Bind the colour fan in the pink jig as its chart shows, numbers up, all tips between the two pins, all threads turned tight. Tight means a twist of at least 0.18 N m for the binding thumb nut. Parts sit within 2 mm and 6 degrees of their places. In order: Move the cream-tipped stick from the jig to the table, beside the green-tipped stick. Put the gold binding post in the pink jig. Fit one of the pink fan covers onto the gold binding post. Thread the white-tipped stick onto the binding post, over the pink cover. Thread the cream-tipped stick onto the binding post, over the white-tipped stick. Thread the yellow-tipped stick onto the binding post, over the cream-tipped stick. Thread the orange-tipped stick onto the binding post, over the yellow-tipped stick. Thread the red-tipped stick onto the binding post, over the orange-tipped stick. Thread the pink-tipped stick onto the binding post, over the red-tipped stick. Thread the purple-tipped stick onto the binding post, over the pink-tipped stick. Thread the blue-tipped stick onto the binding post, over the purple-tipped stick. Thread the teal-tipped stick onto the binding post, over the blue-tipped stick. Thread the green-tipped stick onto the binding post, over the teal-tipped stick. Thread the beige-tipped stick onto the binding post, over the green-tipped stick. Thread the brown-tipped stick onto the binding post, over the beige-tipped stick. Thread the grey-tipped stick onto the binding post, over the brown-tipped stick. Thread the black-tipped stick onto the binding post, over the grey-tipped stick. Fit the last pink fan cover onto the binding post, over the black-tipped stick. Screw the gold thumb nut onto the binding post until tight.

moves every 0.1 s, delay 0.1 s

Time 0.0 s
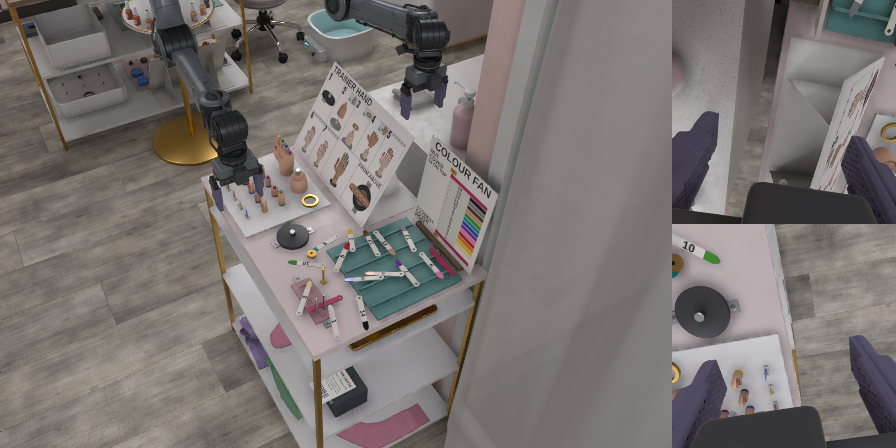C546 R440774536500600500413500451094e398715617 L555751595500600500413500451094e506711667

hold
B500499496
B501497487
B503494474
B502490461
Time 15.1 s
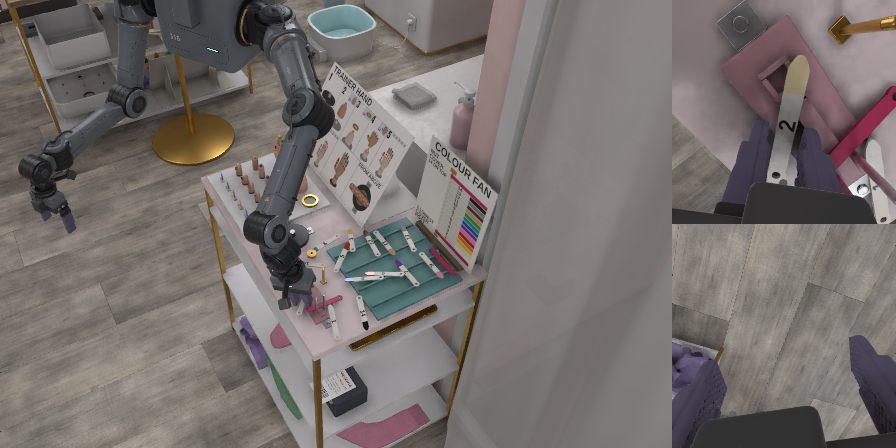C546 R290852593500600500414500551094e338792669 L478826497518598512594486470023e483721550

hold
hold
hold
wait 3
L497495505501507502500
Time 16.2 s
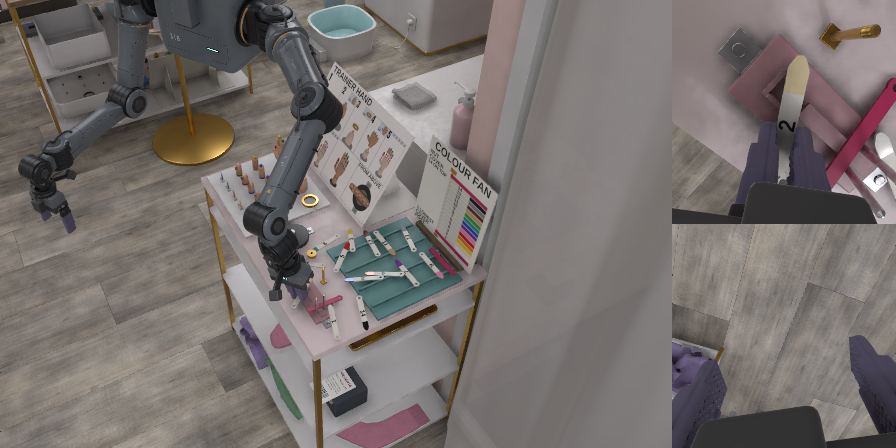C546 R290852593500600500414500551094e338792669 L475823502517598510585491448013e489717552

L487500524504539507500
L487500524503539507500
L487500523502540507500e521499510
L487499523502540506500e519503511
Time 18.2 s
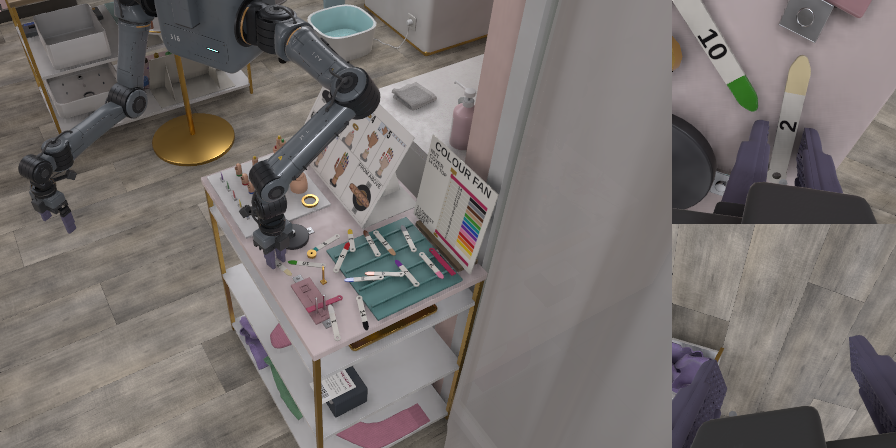C546 R290852593500600500414500551094e338792669 L458827532500600500429500430029e510715563

L506490496500471500500
L508493496500462500500
L508495496500459500500
L507495495500459500500
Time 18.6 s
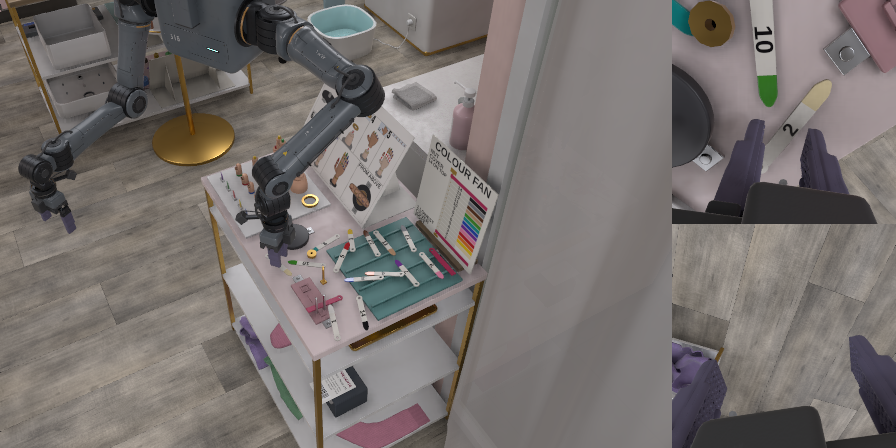C546 R290852593500600500414500551094e338792669 L461823531500600500470500405030e513715565

L508495495500458500500e504498502
L508495495500457500500
L508495495500458500500
L508495496500458500500
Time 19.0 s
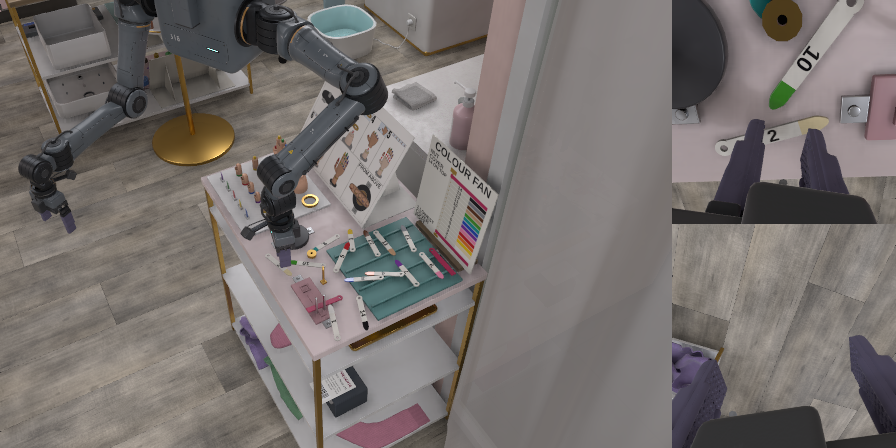C546 R290852593500600500414500551094e338792669 L465821528500600500535500406030e515715567

L508495496500457500500
L507495496500458500500
L507495495500458499500
L508495495500458499500
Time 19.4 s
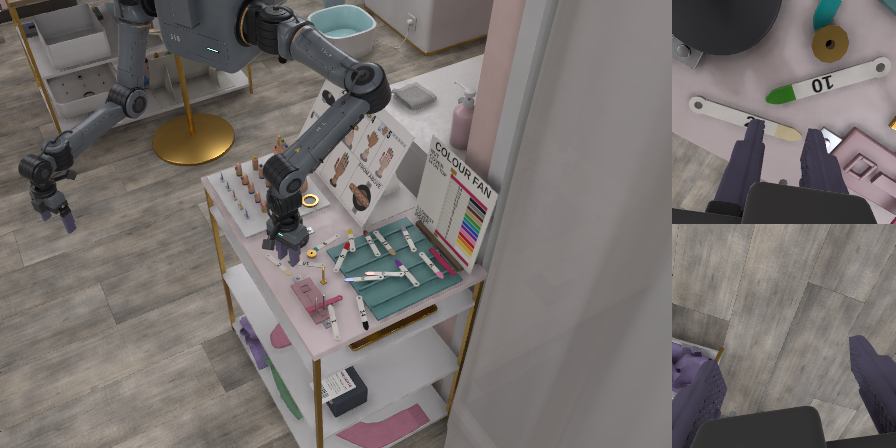C546 R290852593500600500414500551094e338792669 L468819527500600500585500447030e517715569

L508495496500458500500e504497502
L508495496500458500500
L508495495500458500500
L508496496500458500500
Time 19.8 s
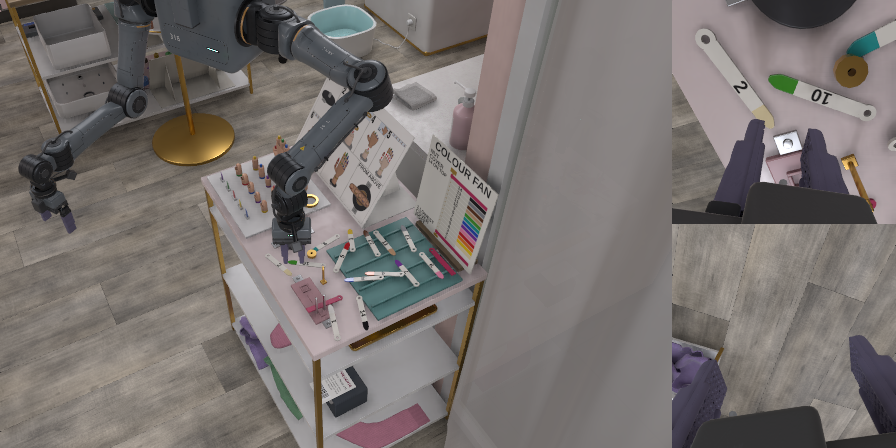C546 R290852593500600500414500551094e338792669 L472816525500600500600500509030e519715570

L507495496500458500500
L508495495500457499500
L508495495500458499500
L507495495500458500500
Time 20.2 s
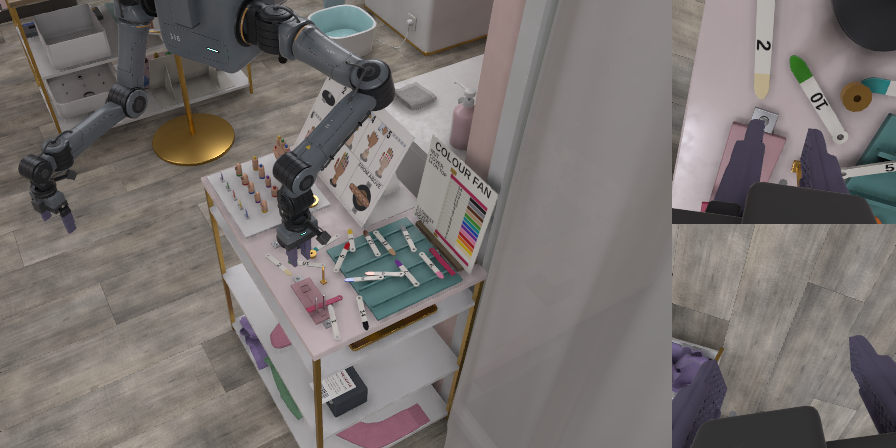C546 R290852593500600500414500551094e338792669 L475814523500600500573500569030e520715571

L508495496500458500500
L508495496500458500500
L508495495500458500500
L508495495500458500500e502497501
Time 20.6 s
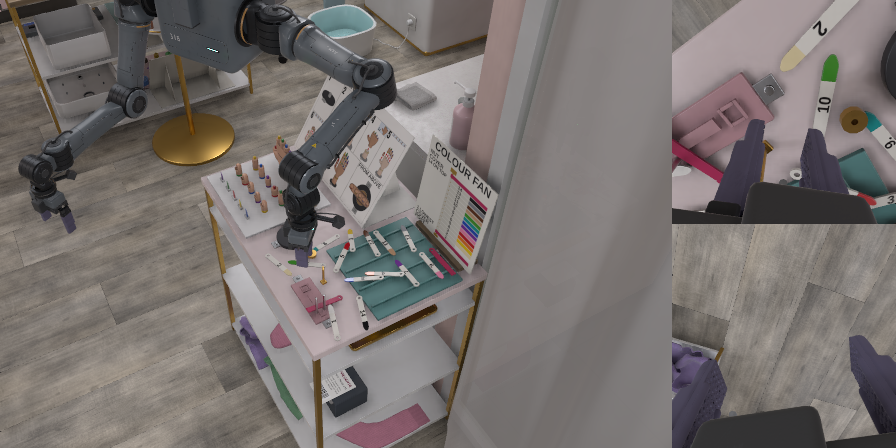C546 R290852593500600500414500551094e338792669 L479812521500600500516500599030e522715573

L507495495500458500500e502497501
L507495495500458500500e502498501
L508495496500458499500
L508494496500458499500
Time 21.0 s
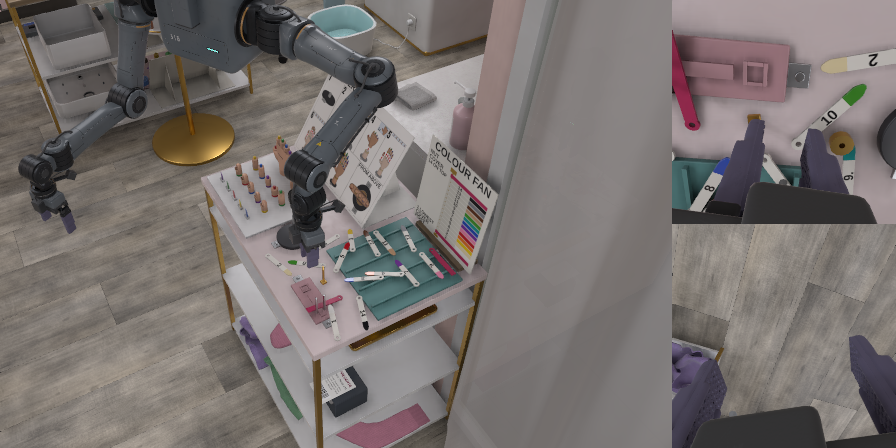C546 R290852593500600500414500551094e338792669 L482810518500600500453500588030e522715573

L508495496500457500500
L508495495500458500500
L508495496500458500500
L507495495500458500500
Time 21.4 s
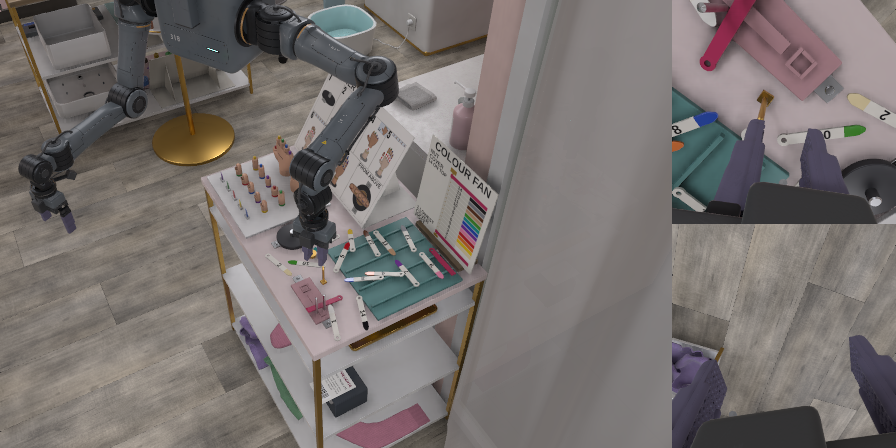C546 R290852593500600500414500551094e338792669 L486807517500600500409500541030e523715574

L508496495500458500500
L507496496500461500500
L504498498500476500500
hold
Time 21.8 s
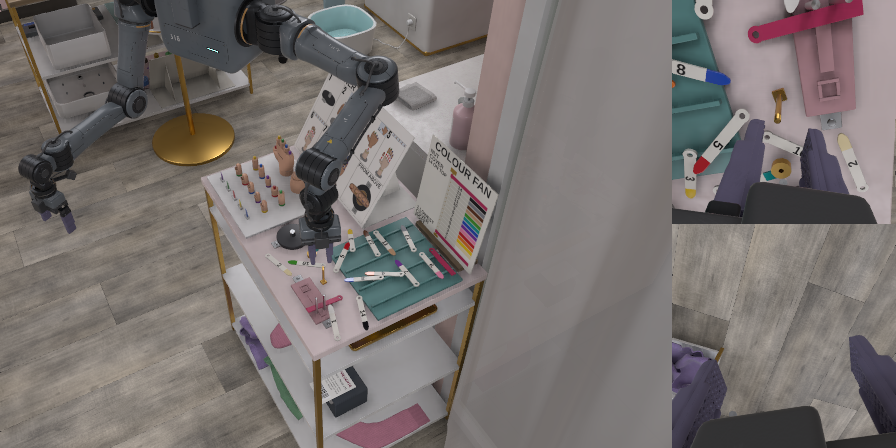C546 R290852593500600500414500551094e338792669 L489805515500600500402500482030e523715575

hold
L500500500500500500500
hold
L501500500500497500500
L503500498500484500500
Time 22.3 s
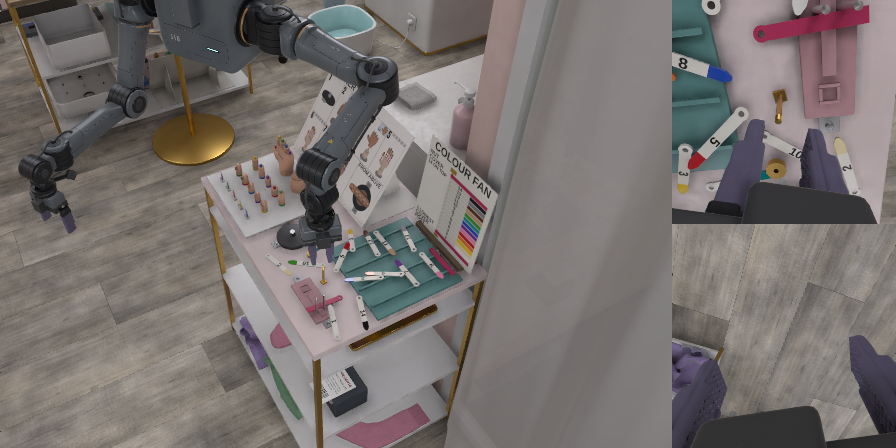C546 R290852593500600500414500551094e338792669 L489805515500600500402500479030e523715575

L505502497500471500500
L505506497500473500500
L504509498500482500500
L502506499500491500500
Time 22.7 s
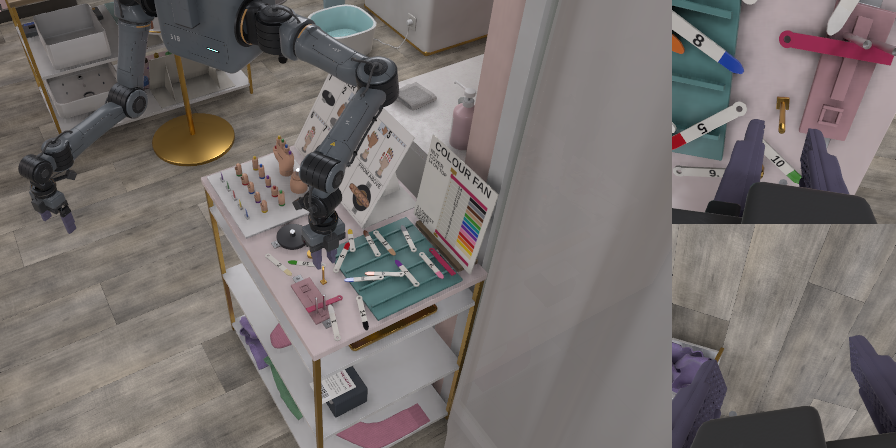C546 R290852593500600500414500551094e338792669 L491807513500600500416500446030e523715575

hold
hold
L500510500500499500500
L500520500500498500500e497500496
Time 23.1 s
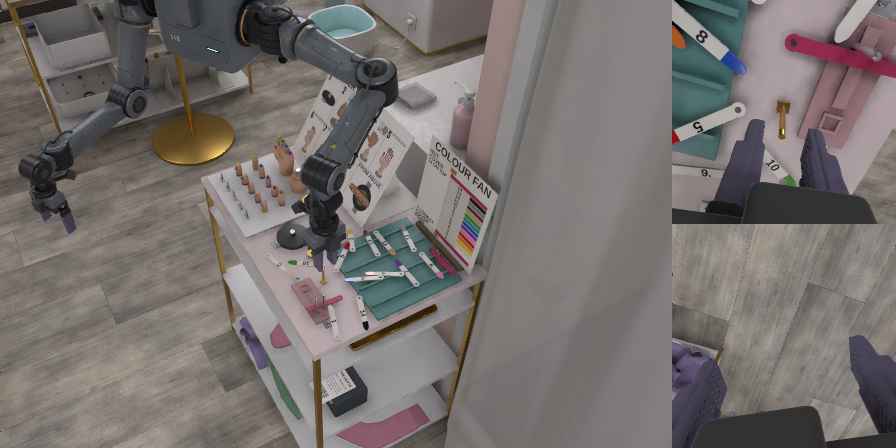C546 R290852593500600500414500551094e338792669 L491809513500600500419500442030e523716574

L499522501500498500500
L499518500499498500500
L500513501
L500506500
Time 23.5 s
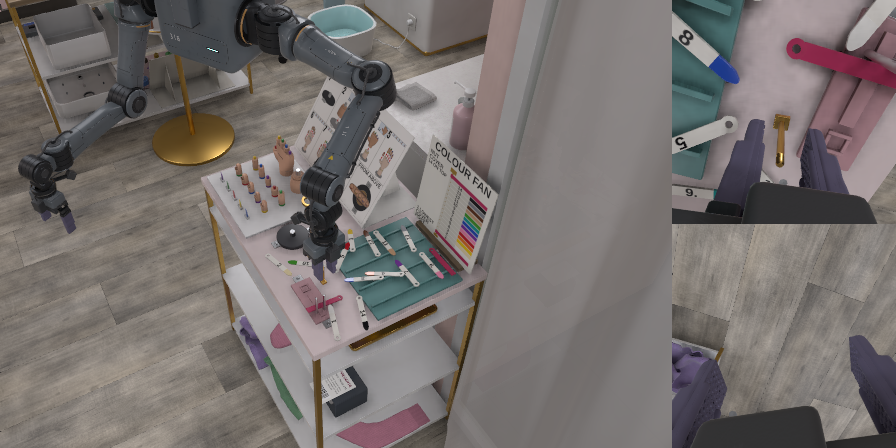C546 R290852593500600500414500551094e338792669 L491818514500600500421500439030e521716572

L500502500500500500500
hold
L500500500500500500470
hold
hold
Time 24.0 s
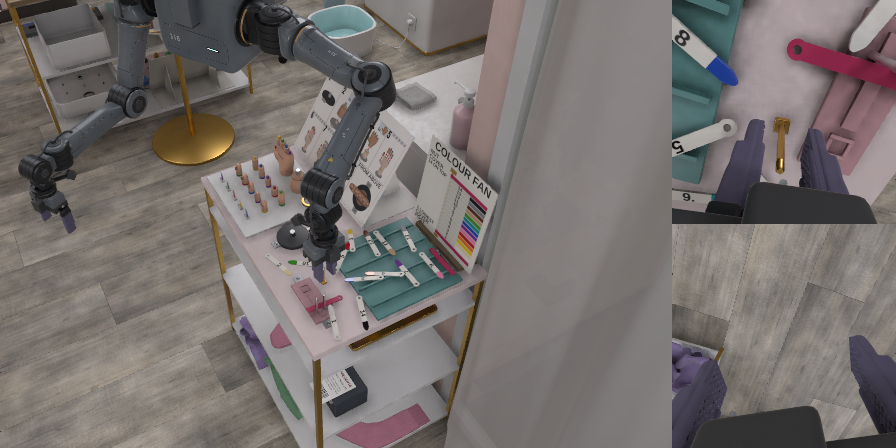C546 R290852593500600500414500551094e338792669 L491819514500600500421500439030e521717572

hold
hold
hold
hold
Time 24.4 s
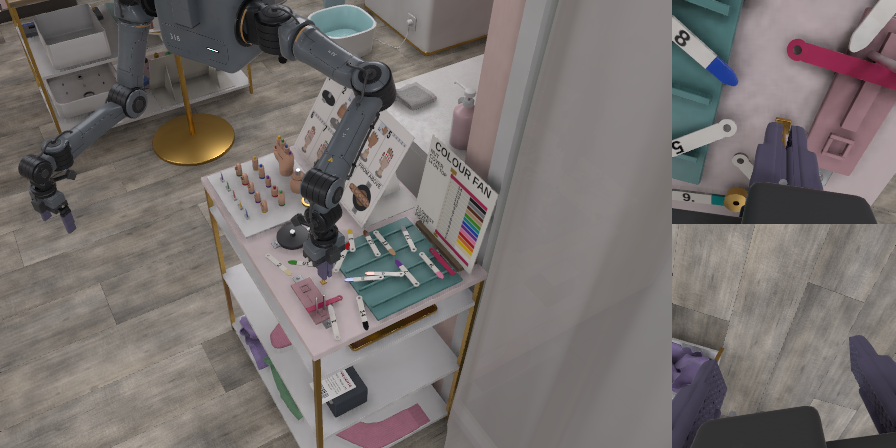C546 R290852593500600500414500551094e338792669 L491819514500600500421500439005e521717572

hold
L495494498496502501500
L489489496491504502500
L483492493484507504500
L478496492480509505500
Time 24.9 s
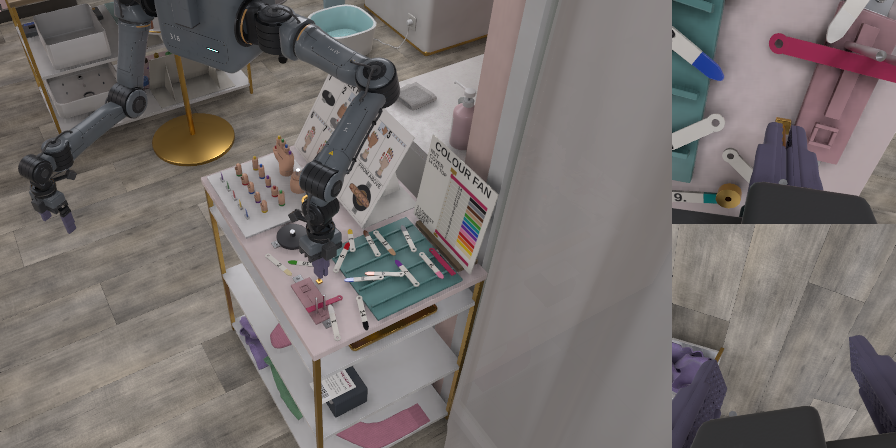C546 R290851593500600500414500551094e338792669 L488816512498599490418492443005e523716575

L480496494482508504500
L485496495487505503500
L493498497494503501500
L498500500498501500500
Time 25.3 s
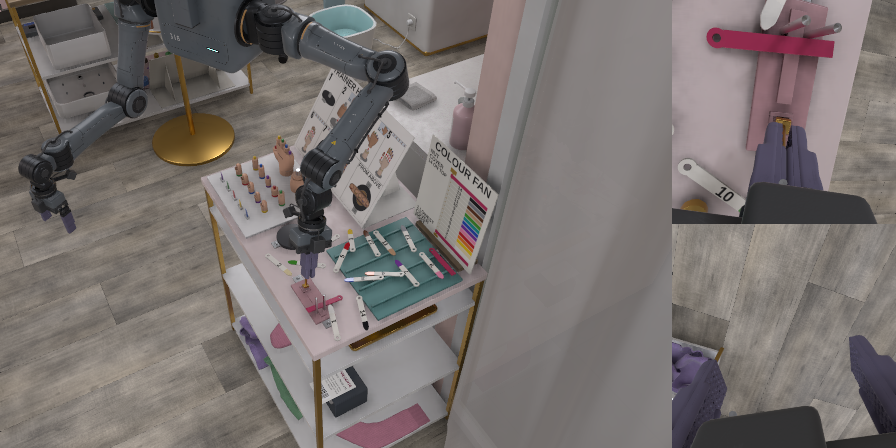C546 R290852593500600500414500551094e338792669 L480814509491594468414476455005e530716582

hold
hold
L500501500500500501500
L501502499501500502500
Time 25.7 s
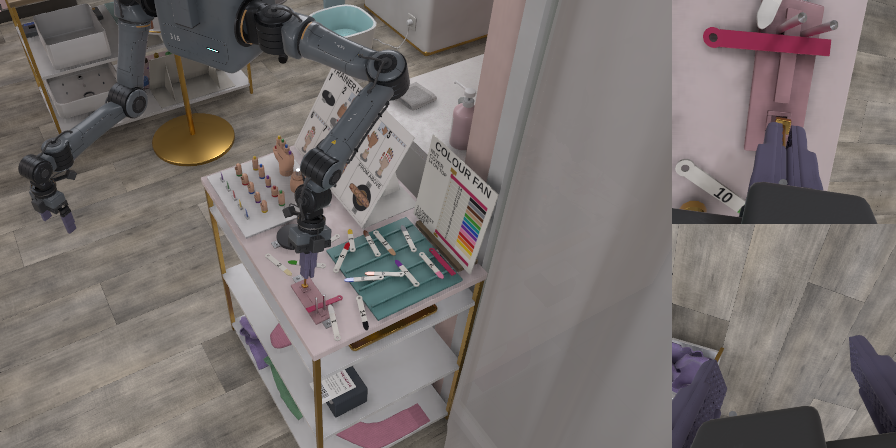C546 R290852593500600500414500551094e338792669 L480814510491594467414476456005e530716583

L501503500
L500503500
L500502501
L501501503
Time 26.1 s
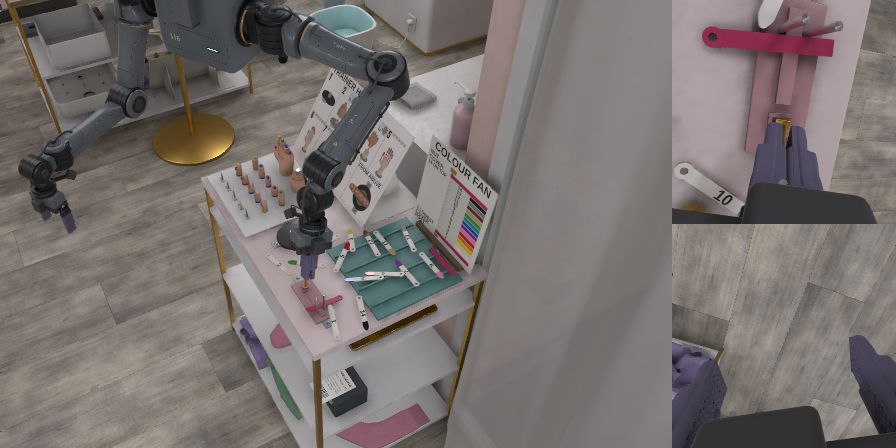C546 R290852593500600500414500551094e338792669 L480816509489594468414475455005e530716583

L501500504
L501500503
L500501501506500498500
L500502499512501497500
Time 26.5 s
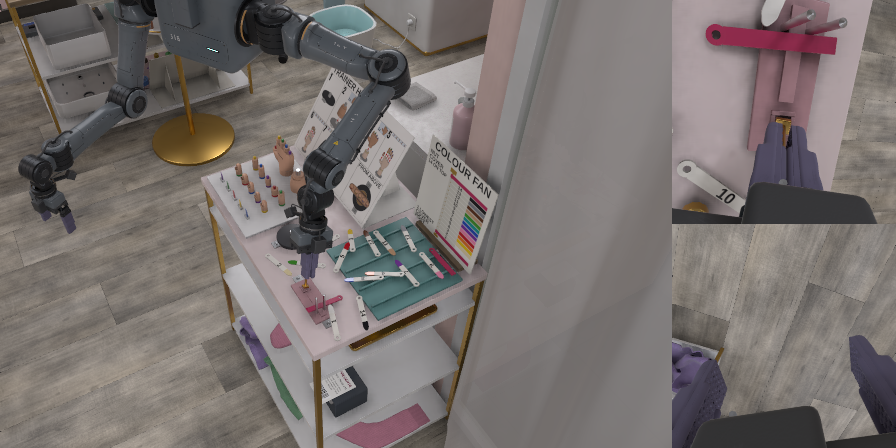C546 R290852593500600500414500551094e338792669 L480816510490594468414475455005e531716584

L499503498514501496500
L499503497513500495500
L500503497513500495500
L500503497512500496500
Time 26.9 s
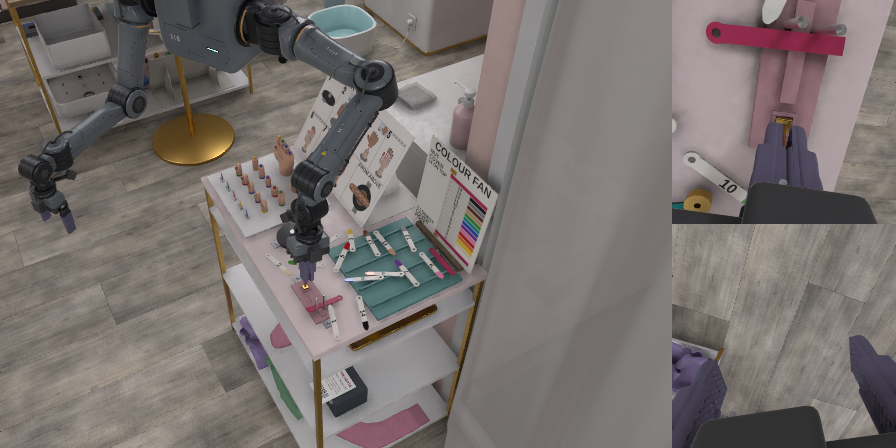C546 R290851593500600500414500551094e338792669 L480816508495599488413490452005e522717574

L500502498509500497500
L500502498505500498500e486498488
L500502499502500498500
hold
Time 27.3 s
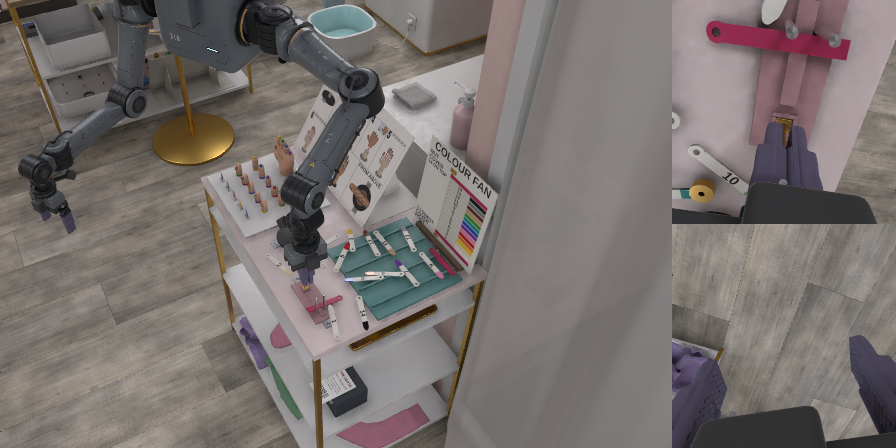C546 R290851593500600500414500551094e338792669 L479817507498600501413499451005e514717566

hold
hold
L500500500500500500500
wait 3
L500500500500500500519
hold
hold
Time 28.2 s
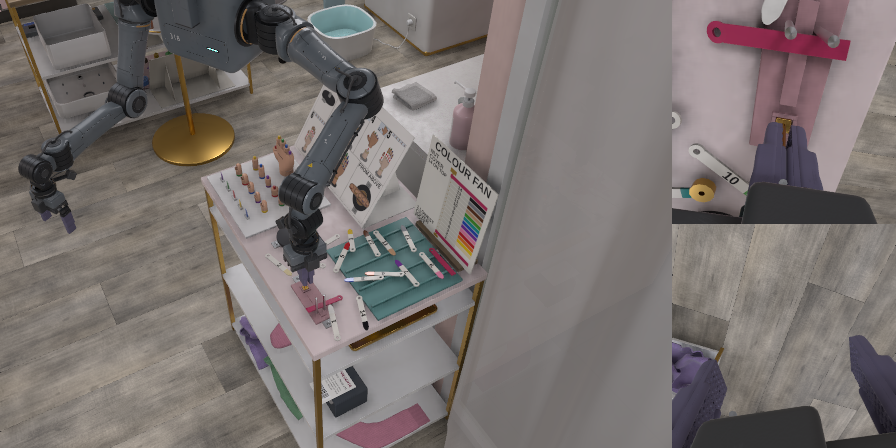C546 R290851593500600500414500551094e338792669 L479817507499600501413500451005e513717565

hold
hold
L500500500
hold
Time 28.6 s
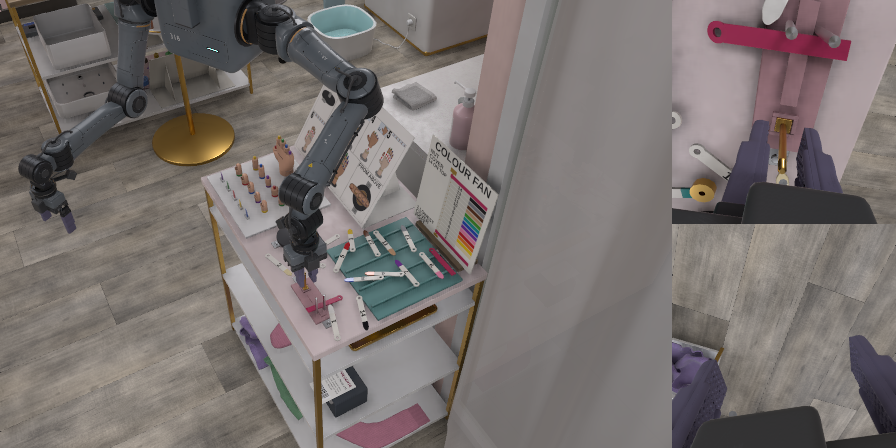C546 R290852593500600500414500551094e338792669 L479817507499600501413500451024e513717565

hold
L500489500
L501477499499502500503
L506474496498514501500
L512479495497527501500
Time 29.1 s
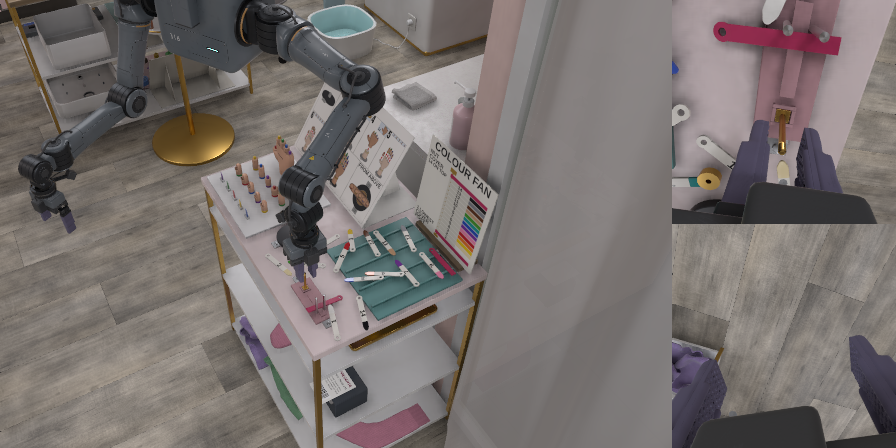C546 R290851593500600500414500551094e338792669 L480810507499600500410499456024e514715566

L515490495495534501500
L515500494494537501500
L515505494494539501500
L516507493494539500500
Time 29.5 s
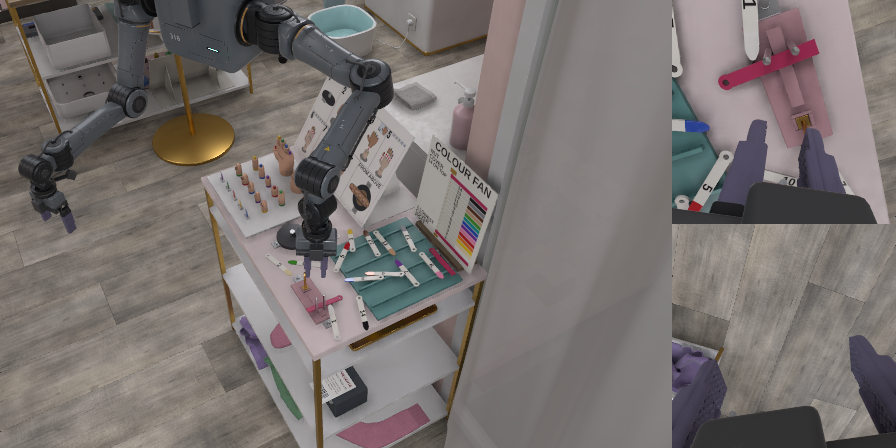C546 R290852593500600500414500551094e338792669 L486807504495600493400496508027e520714571

L516508493493538499500
L515509494492538498500
L515512494492537497500
L514516494493534497500
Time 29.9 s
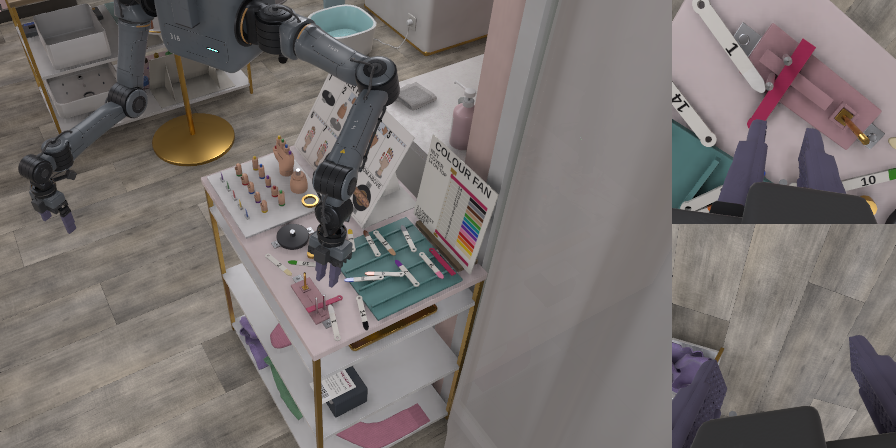C546 R290852593500600500414500551094e338792669 L493811502491599487422502562027e523715575

L510519496495523498500
L505519498497512499500
L501512500
hold
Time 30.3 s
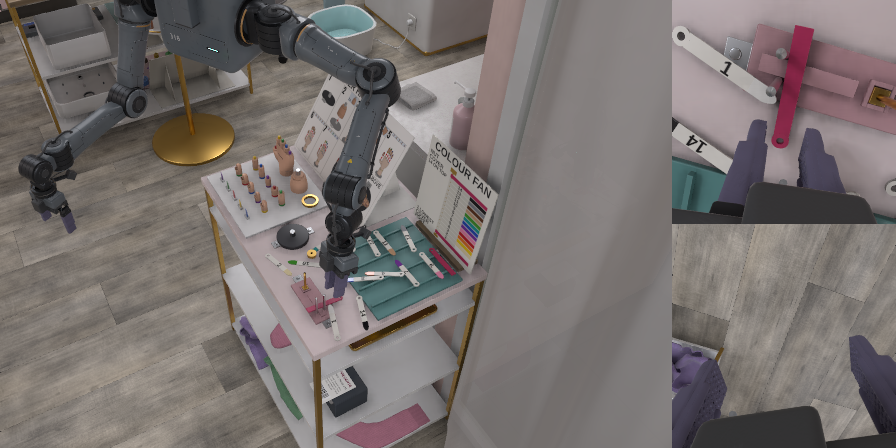C546 R290852593500600500414500551094e338792669 L497819500489598484444508583027e524717575

hold
hold
L500505499502501502500
L500511498504501503500e490499489
L500514498504501503500
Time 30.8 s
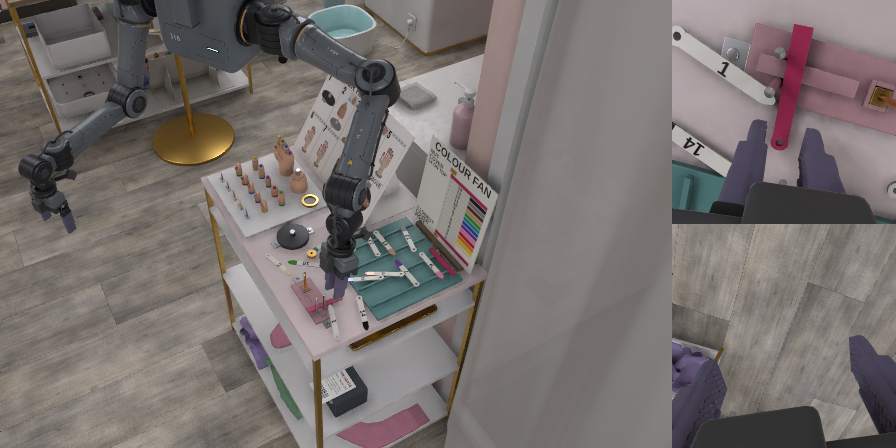C546 R290852593500600500414500551094e338792669 L497820500488598485444506583027e523717574

L499513497
L500511500501500500500
L499506500
hold
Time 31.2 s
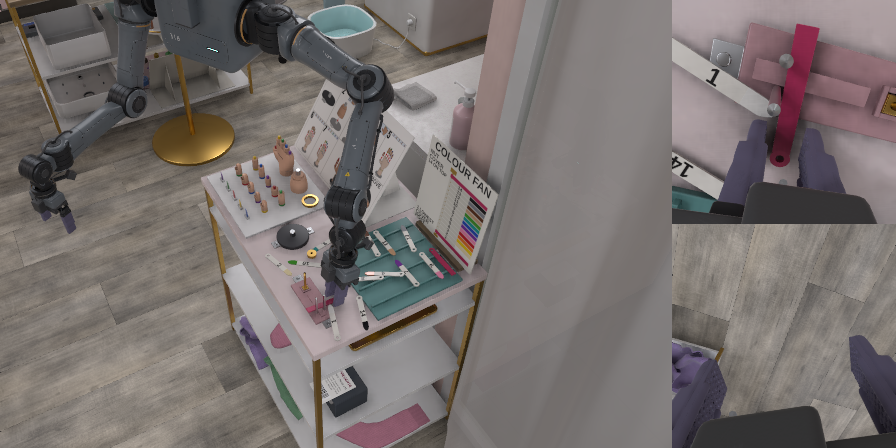C546 R290852593500600500414500551094e338792669 L497826499485598489445501584027e519718570

L500501500
L500500500500500500473
L500500500
hold
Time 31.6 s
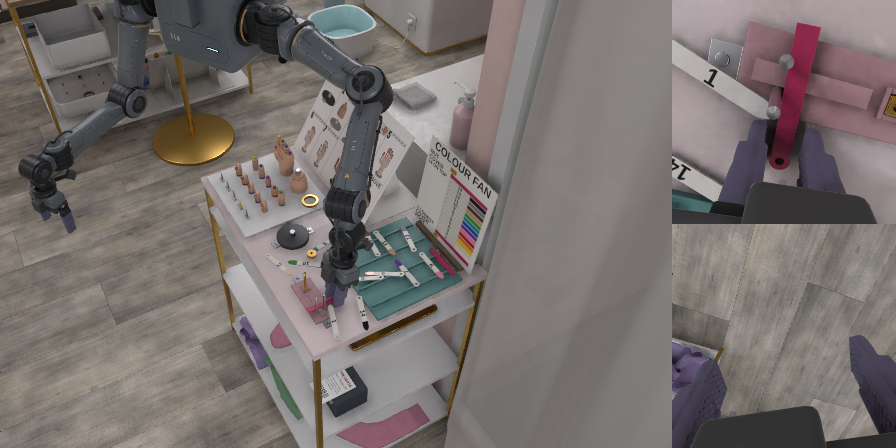C546 R290852593500600500414500551094e338792669 L497826499485598489445501583027e518718570

hold
hold
hold
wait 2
L500488500
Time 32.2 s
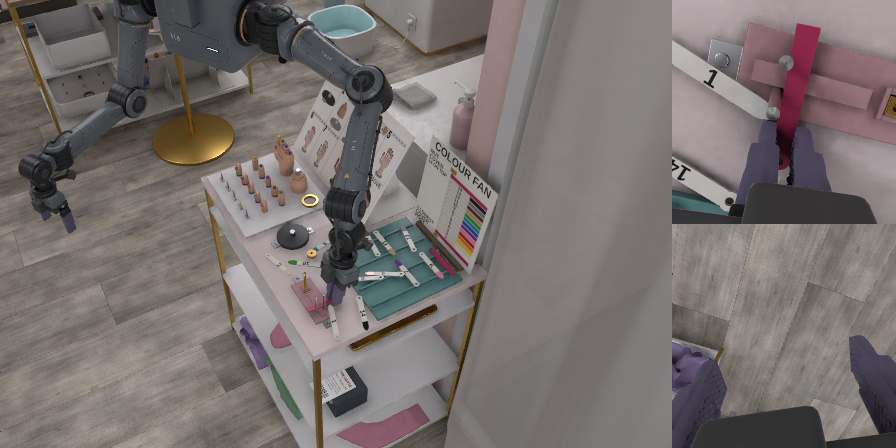C546 R290852593500600500414500551094e338792669 L497826499485598489445501584013e518718570

L500475500500498500500
L498466500502491500500
L495464501504483500500
L492472502506472500500
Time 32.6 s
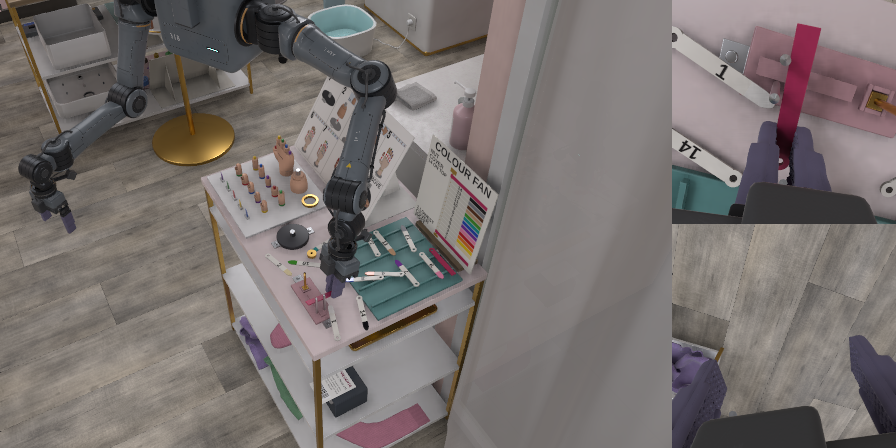C546 R290852593500600500414500551094e338792669 L496817500486598489440501580013e521716573

L491485502508463500500
L489495505508461500500
L488498506507461499500
L488499505506461498500
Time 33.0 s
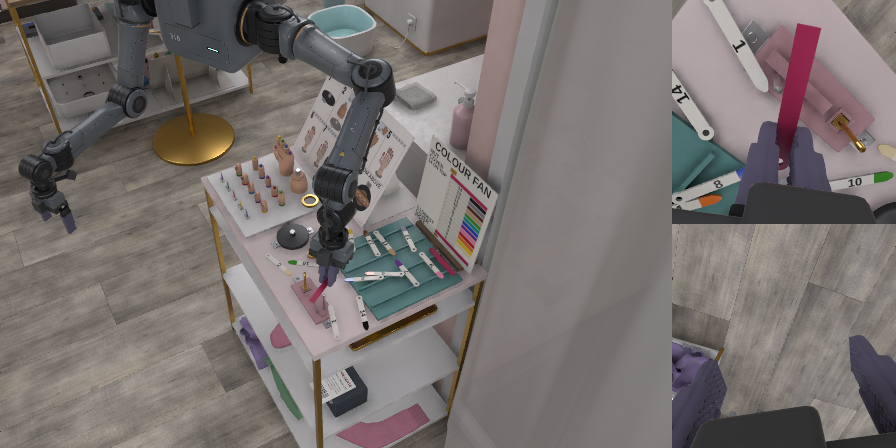C546 R290852593500600500414500551094e338792669 L492809501491599493409494540013e520715571

L489500504505461497500e491498490
L489500504505462497500
L490500504504464498500
L493501504503472498500
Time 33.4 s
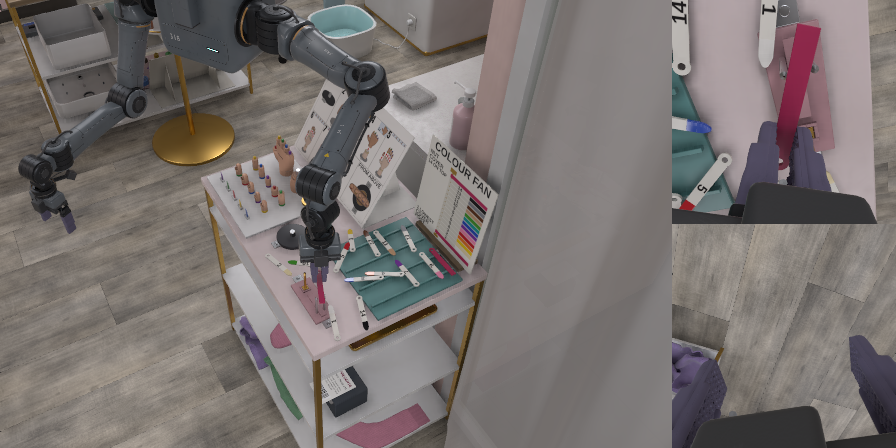C546 R290852593500600500414500551094e338792669 L487809503497600498402497481013e516714568

L495500503501481498500
L497500501500491499500
L499500500500497500500
hold
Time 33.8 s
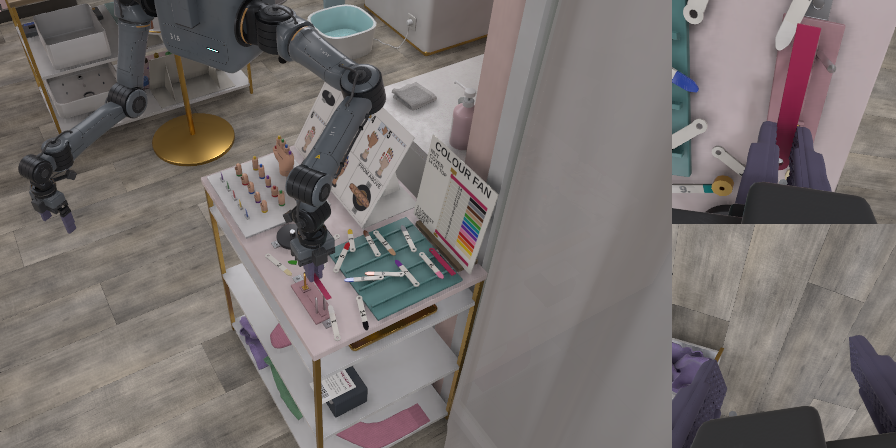C546 R290852593500600500414500551094e338792669 L485809504500600500412500452013e514715566

hold
L493501501
L487502501
L490502500
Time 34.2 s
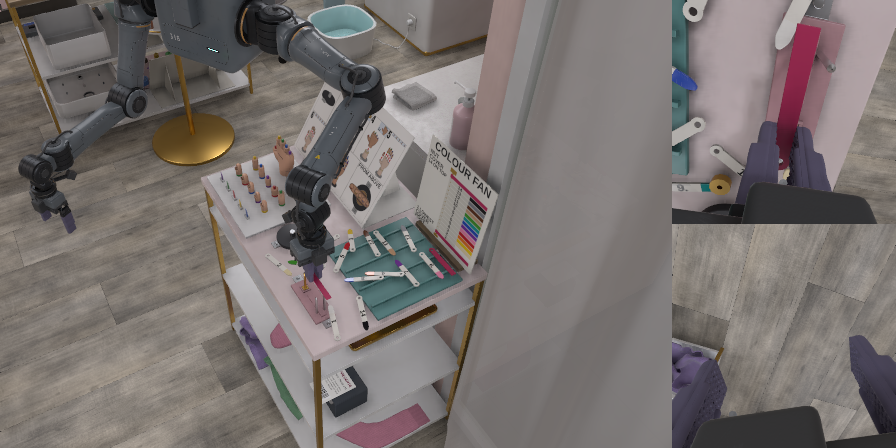C546 R290852593500600500414500551094e338792669 L483809504500600500413500452013e514715566

L497502500
L501504500
L501506500
L500510500
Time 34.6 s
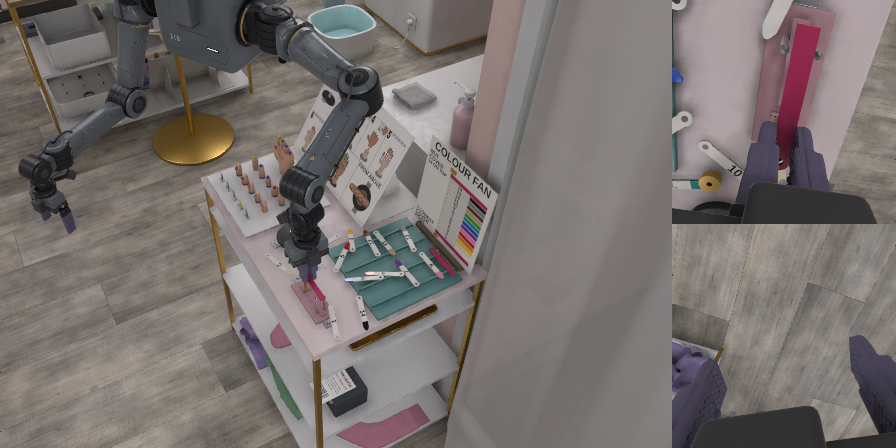C546 R290852593500600500414500551094e338792669 L481810504500600500412500452013e513716565

L500514500
L500515500
L500519501
L500524503
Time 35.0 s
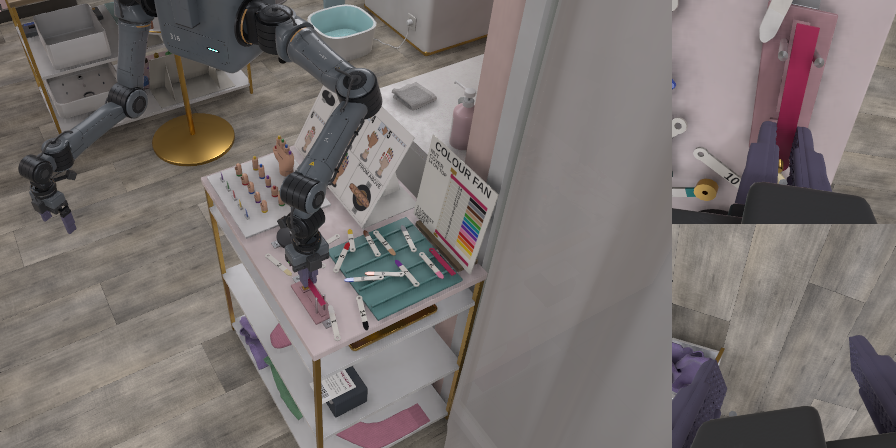C546 R290852592500600500414500551094e338792669 L481813504499600501413499452013e512717564

L499518502
L500513498
L501512498500500500513
L500508500
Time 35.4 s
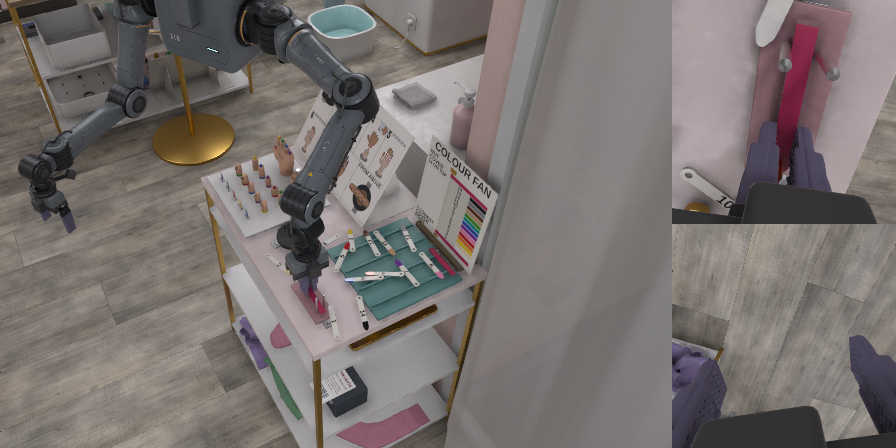C546 R290851593500600500414500551094e338792669 L481822504500600500412500452013e510720563

hold
hold
hold
hold
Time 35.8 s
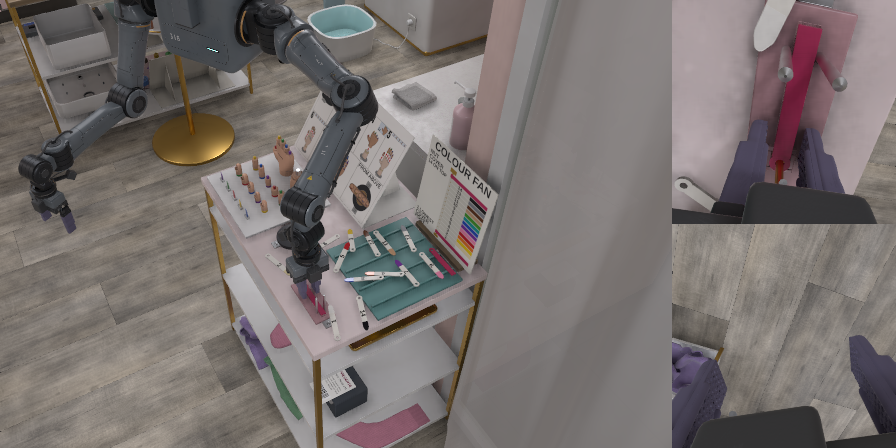C546 R290852593500600500414500551094e338792669 L481825504500600500412500452026e509720563

hold
hold
hold
hold
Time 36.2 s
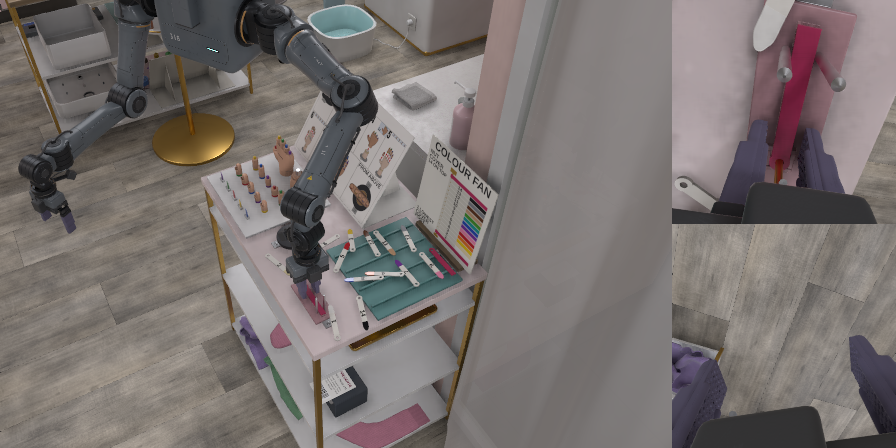C546 R290852593500600500414500551094e338792669 L481825504500600500412500452026e509720563

hold
hold
hold
L500489500500500500497e502491501
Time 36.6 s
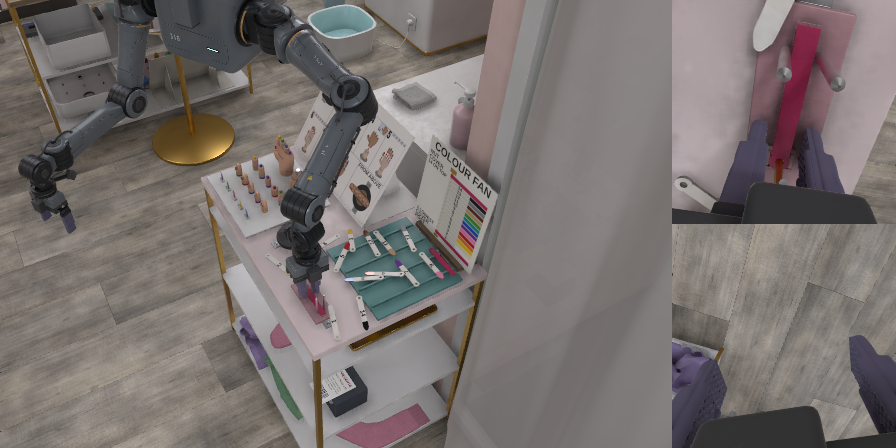C546 R290852593500600500414500551094e338792669 L481824504500600500412500452026e509720563

L500476500500502500497e506488504
L502467497500508500500
L504465496501515500500
L504473493501526500500
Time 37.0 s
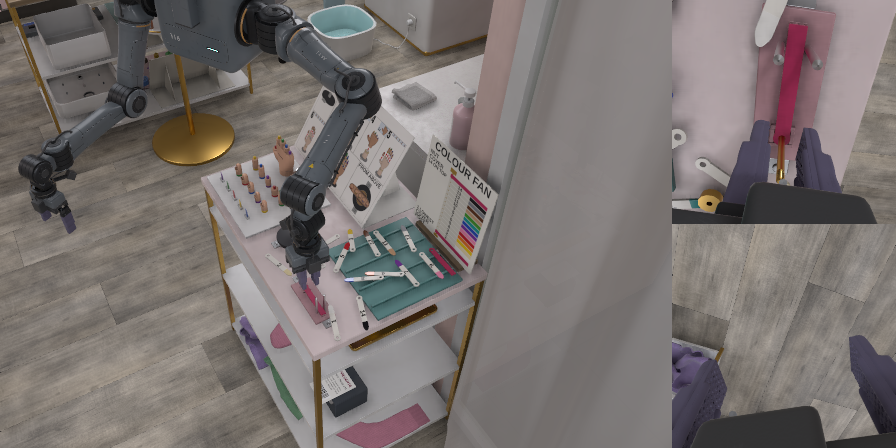C546 R290852593500600500414500551094e338792669 L481813504500600500408500460023e512717564

L506486491500535500500
L506494490500539500500
L506497490500539500500
L506498490500539501500e494495495
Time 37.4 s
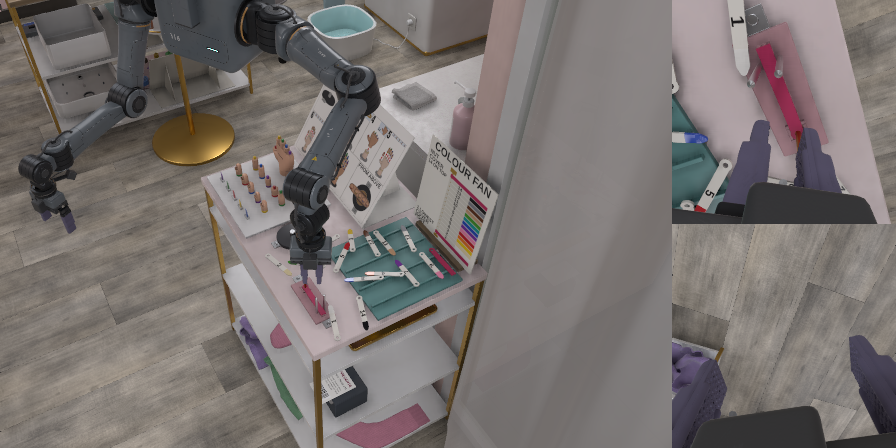C546 R290852593500600500414500551094e338792669 L484807500500600500401500512023e511714564

L507500490500540501500e493493494
L507500489500540500500e490496493
L506500490500539500500
L506500490499539501500
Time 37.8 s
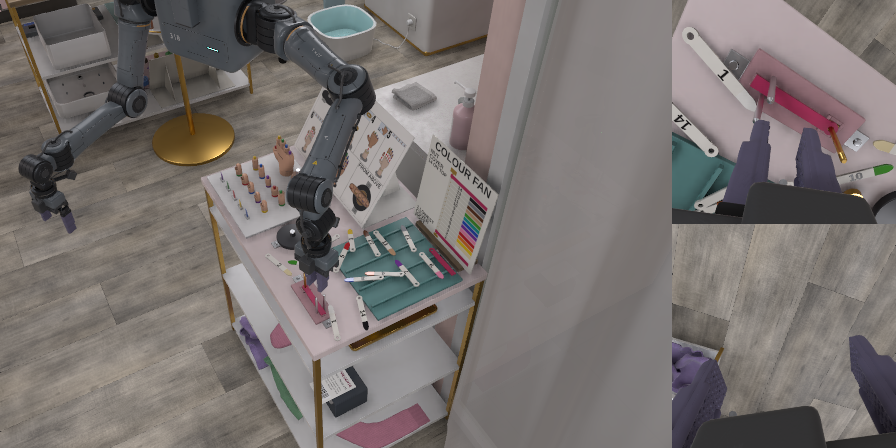C546 R290851593500600500414500551094e338792669 L487807495499600501426499567023e508712561

L506500490499540501500
L507500490499540500500
L506500489499539500500
L506500490499539500500
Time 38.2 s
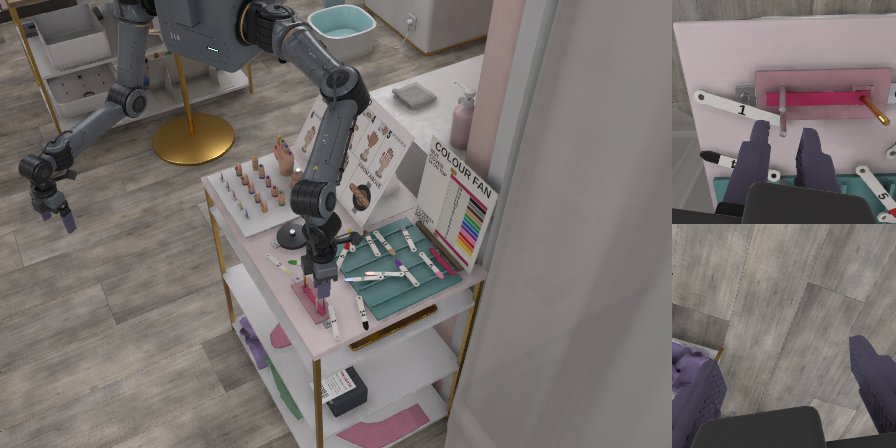C546 R290852593500600500414500551094e338792669 L490807491498600501478499598023e504712559

L506500490499540501500
L507500490499540501500
L506501489499539500500
L506501489499539500500e484506494
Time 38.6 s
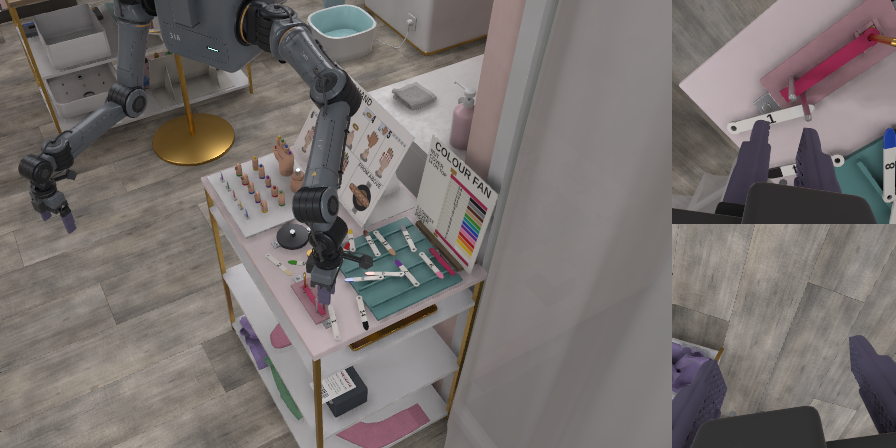C546 R290852593500600500414500551094e338792669 L493807486497600501538500592023e499712556

L507502490499540501500e485510492
L507505491499540501500e483511493
L506508490499539500500e478512493
L506515491499536500500e477517493
